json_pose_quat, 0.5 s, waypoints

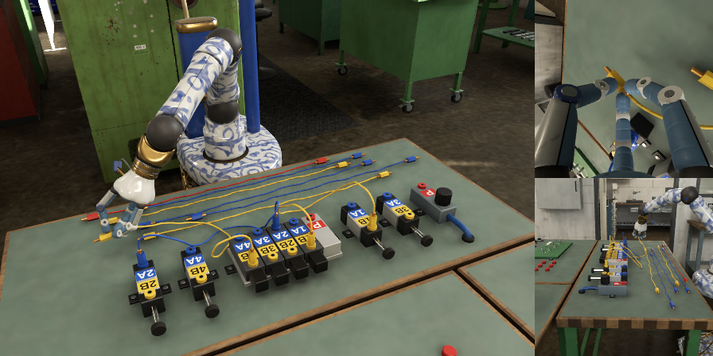R 520 -402 86, 7 -59 -81, 15 81 -57, 9, tips 0 -17 146, 10 4 145, -10 4 145. Base. Camera 1383 -368 701, -79 31 -53, 39 92 -3
{"arm": {"position": [0.520, -0.402, 0.086], "rotation": [0.057, 0.061, 0.949, -0.305], "gripper": 0.009, "thumb": [0.000, -0.017, 0.146], "index": [0.010, 0.004, 0.145], "middle": [-0.010, 0.004, 0.145]}, "base": [0.000, 0.000, 0.000]}

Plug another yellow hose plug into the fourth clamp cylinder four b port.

{"arm": {"position": [0.584, -0.352, 0.161], "rotation": [0.124, 0.253, 0.953, -0.112], "gripper": 0.000, "index": [0.002, 0.004, 0.142], "middle": [-0.002, 0.003, 0.141]}}
